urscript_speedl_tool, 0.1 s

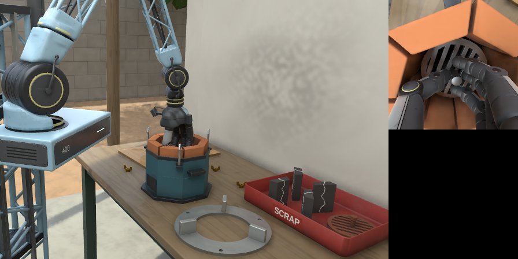R -44 438 1305, 5 100 7, 56 -8 83, 19, tips 0 -16 175, 30 6 174, 0 27 180, -30 5 174. Base. Camera 576, 1 26 97, 100 -5 0

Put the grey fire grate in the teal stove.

speedl(in_tool([0.000, 0.014, -0.143, 0.00, 0.00, 0.00]), a=5)
rq_move(187)
set_thumb([0.000, -0.044, -0.001])
set_index([0.000, 0.030, 0.007])
set_middle([0.000, 0.000, 0.000])
set_ring([0.000, 0.031, 0.007])
set_base([0.000, 0.000, 0.00])
